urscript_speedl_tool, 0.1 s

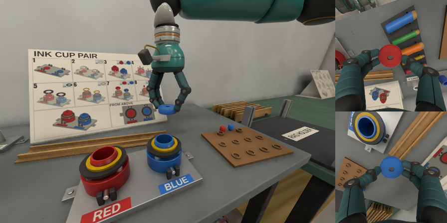R 1 89 304, 1 100 1, -81 0 58, 44, tips 0 -30 145, 12 30 146, -12 31 146. L -336 87 75, 0 100 0, -100 0 -8, 45, tips 0 30 145, 12 -32 146, -12 -31 146. Base. Head -23 20. Camera 208, 0 34 94, 100 0 0

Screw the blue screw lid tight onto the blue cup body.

speedl(in_tool([0.043, -0.032, -0.004, -0.01, 0.00, -0.35]), a=5) # right
rq_move(196) # right
set_thumb([0.000, 0.000, 0.000]) # right
set_index([0.000, 0.000, 0.000]) # right
set_middle([0.000, 0.000, 0.000]) # right
speedl(in_tool([0.000, 0.000, 0.000, 0.00, 0.00, 0.00]), a=5) # left
rq_move(194) # left
set_thumb([0.000, 0.000, 0.000]) # left
set_index([0.000, 0.000, 0.000]) # left
set_middle([0.000, 0.000, 0.000]) # left
set_base([0.000, 0.000, 0.00])
set_head([0.00, 0.00])
